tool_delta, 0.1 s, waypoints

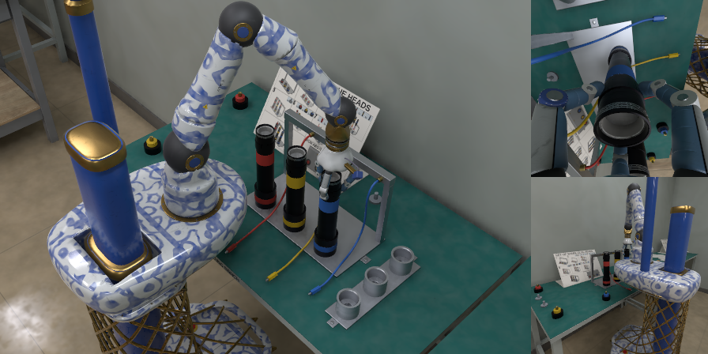R 170 1157 1210, -2 100 1, -100 -2 -5, 51, tips 0 -30 145, 28 19 146, -30 20 146. Base. Camera 2132, 0 68 73, 100 0 0

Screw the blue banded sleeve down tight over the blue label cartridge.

R500500500499500499485t500513495i478489491m522490491 B500500500
